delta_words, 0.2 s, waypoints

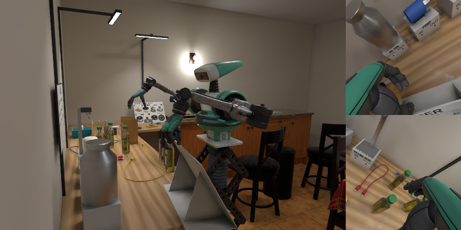R -261 189 1676, -1 100 0, -96 -1 -28, 96, tips 15 -12 123, 21 106 124, 4 106 125, -13 107 122, -28 104 102. L 5 268 947, 27 95 16, 86 -31 40, 32, tips 15 -24 125, 24 -70 125, 7 -70 125, -10 -41 66, -21 -39 59. Base. Camera 547, 0 15 99, 100 -1 0

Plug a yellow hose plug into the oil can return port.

L left 26 down 33 away 15 tipnear 1 ccw 3 tipleft 7 open 1t500500499m500500500r500500500l500500500
